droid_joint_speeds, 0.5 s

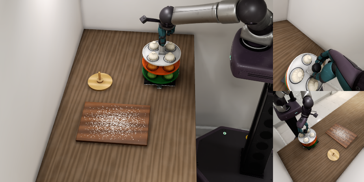R joints -75 52 -73 109 15 51 81, 469 49 215, 1 0 -100, 20 -98 0, 29, tips 13 22 125, 24 66 126, 6 65 126, -10 41 66, -22 39 59. Torso joints 815. Base. Camera 234 1464 1309, 17 -69 -71, -97 -24 0

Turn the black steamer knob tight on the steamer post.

[0.59, 0.33, 0.01, -0.65, 0.48, 1.28, 1.23, 0.87, 0.001, 0.020, -0.005, -0.001, -0.007, -0.003, 0.000, -0.009, -0.003, -0.002, 0.000, -0.011, 0.003, 0.000, -0.009, 0.000, 0.000, 0.000, 0.000]
